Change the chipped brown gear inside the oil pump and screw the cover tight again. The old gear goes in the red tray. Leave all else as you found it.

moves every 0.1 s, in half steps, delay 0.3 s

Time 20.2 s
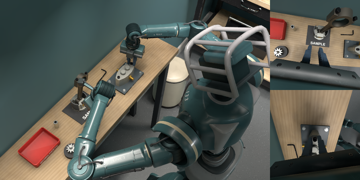C554 R512812515499600499591501458018e587763525 L467794442465588531566500575022e471758352

R500500500500436500500
R500500500500390500500
R500500500500380500500
R500500500500378502500
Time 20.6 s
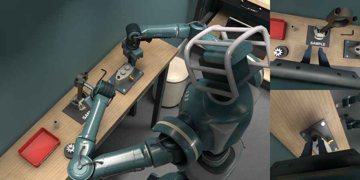C554 R512812515499600499567500426018e587764525 L467793442464588531566500575022e471758352

R500498500500380502500
R500498500500380500500
R500498500500380500500
R500498500500380502500
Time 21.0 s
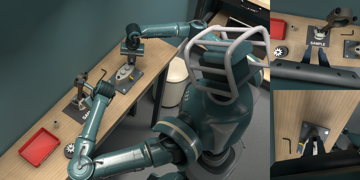C554 R512812515499600499600501504012e587763525 L467793442464588531566500575022e471758352

R500498500500380502500
R498498500500380502500
R498498500500382502500
R498498500500380502500
